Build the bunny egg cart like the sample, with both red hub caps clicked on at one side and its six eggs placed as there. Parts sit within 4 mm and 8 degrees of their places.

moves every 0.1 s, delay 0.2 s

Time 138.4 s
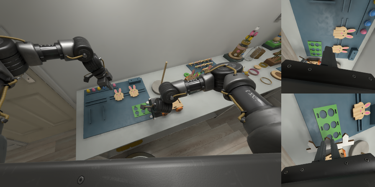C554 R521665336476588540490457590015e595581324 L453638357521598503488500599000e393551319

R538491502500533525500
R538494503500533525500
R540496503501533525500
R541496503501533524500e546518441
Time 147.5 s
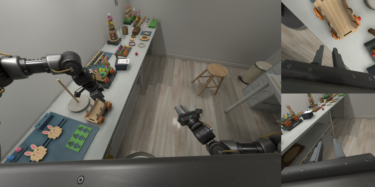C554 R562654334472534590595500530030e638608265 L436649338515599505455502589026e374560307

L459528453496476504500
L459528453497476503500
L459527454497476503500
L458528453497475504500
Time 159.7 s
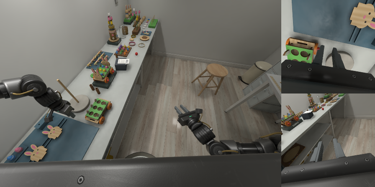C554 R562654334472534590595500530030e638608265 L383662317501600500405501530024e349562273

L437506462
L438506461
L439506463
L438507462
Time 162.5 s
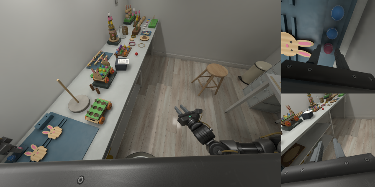C554 R562655334472534590595500530030e638608265 L314683275500600500405500530040e342564245

L500501500500500500475
hold
hold
hold
hold
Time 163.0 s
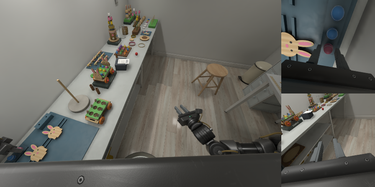C554 R562655334472534590595500530030e638608265 L314683275500600500405500530032e342564245

hold
L503492502500501500500
L510477506500503500500
L522468515500507500500
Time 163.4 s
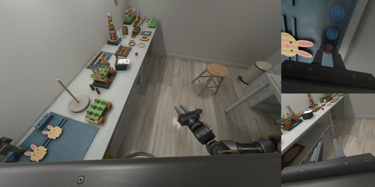C554 R562655334472534590595500530030e638608265 L314682275500600500405500531026e342564245

L540472526500514500500
L554481535499519500500
L560486540499521500500
L560487541500521500500
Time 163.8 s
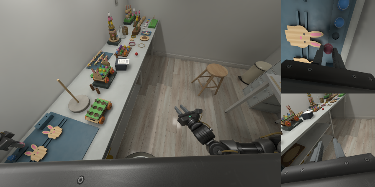C554 R562654335472534590595500530030e638609265 L327672284500600500411500545026e341559241

L559487540500521499500
L560487539500521499500e505501534
L561486539500521500500e508499542
L560486539500521500500
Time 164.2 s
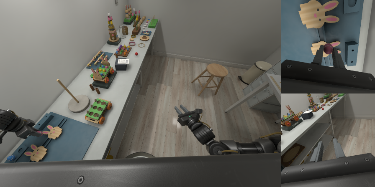C554 R562654334472534590595500530030e638608265 L350667299500600500427500568026e342560251

L560486539500521500500
L560487539500521500500
L560487539500521500500
L560487539499521499500
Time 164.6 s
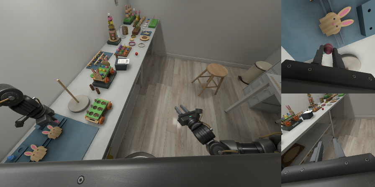C554 R562654334472534590595500530030e638608265 L374662314500600500449499586026e347560269

L560487540499521499500e532497556
L560488540500521500500e537494556
L560491540501521500500
L560494538500521500500
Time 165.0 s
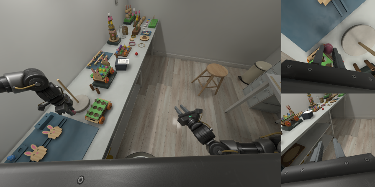C554 R562654334472534590595500530030e638608265 L397657329500600500475500597026e359559291

L561497539500522500500
L559502538500521500500
L554509535501519500500
L541518526501514500500e544510528
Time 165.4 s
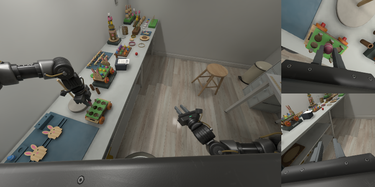C554 R562654334472534590595500530030e638608265 L420655344500600500504500600026e378559310

L522527514501508500500
L506527505
L498518500
L498506500
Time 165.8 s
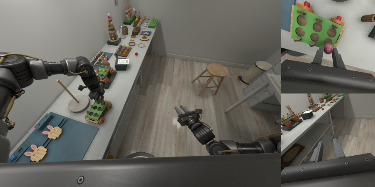C554 R561655334472534590595500530030e637609265 L431665351500600500517500599026e390565317

hold
hold
L499506499
L497513498
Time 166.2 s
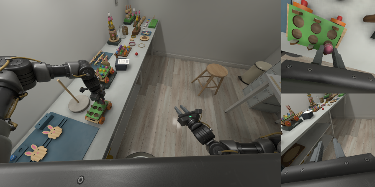C554 R562655334472534590595500530030e638609265 L431666351500600500517500599026e391566317

L496517498
L498515500
L500510500
hold
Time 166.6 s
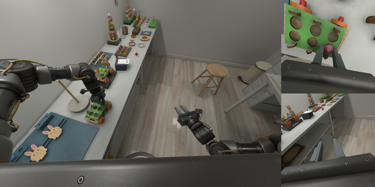C554 R562655334472534590595500530030e638609265 L430672351500600500517500599026e391570317

hold
hold
hold
hold
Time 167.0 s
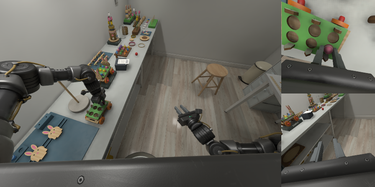C554 R562655334472534590595500530030e638609265 L430673351500600500517500599026e391570317

L500499500500500500514
hold
hold
hold
